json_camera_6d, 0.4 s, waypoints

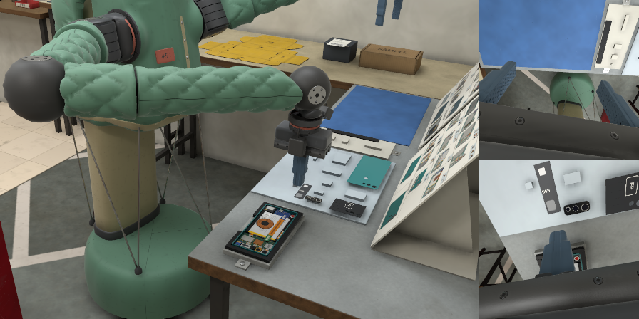R 129 43 1080, -4 89 46, 90 23 -38, 0. L 424 -405 1419, -3 88 46, -60 35 -72, 110. Camera 600, 3 -89 -46
{"right": {"position": [0.129, 0.043, 1.080], "rotation": [0.441, -0.400, 0.804, 0.897, 0.233, -0.376], "gripper": 0.000}, "left": {"position": [0.424, -0.405, 1.419], "rotation": [0.801, 0.302, -0.517, -0.598, 0.355, -0.719], "gripper": 0.110}}

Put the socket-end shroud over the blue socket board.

{"right": {"position": [0.149, 0.039, 1.135], "rotation": [0.441, -0.403, 0.802, 0.897, 0.233, -0.376], "gripper": 0.000}, "left": {"position": [0.424, -0.406, 1.420], "rotation": [0.801, 0.301, -0.517, -0.597, 0.355, -0.719], "gripper": 0.110}}
